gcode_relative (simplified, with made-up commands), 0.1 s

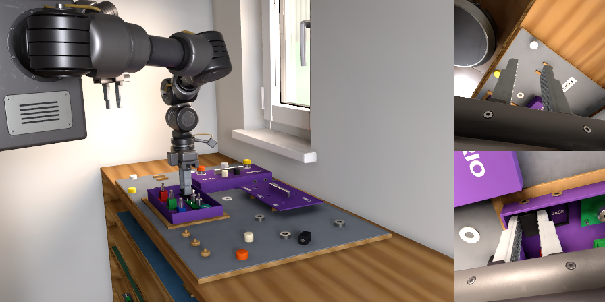R 493 39 34, 0 0 -100, -26 -96 0, 22. L 450 375 263, 0 0 -100, 99 14 0, 30. Base. Camera -222 -1069 420, 61 77 -21, 78 -62 -4

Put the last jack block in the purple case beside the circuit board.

T1 G91 G1 X-0.6 Y0.0 Z7.7 A0.0 B0.0 C0.0 S32.2
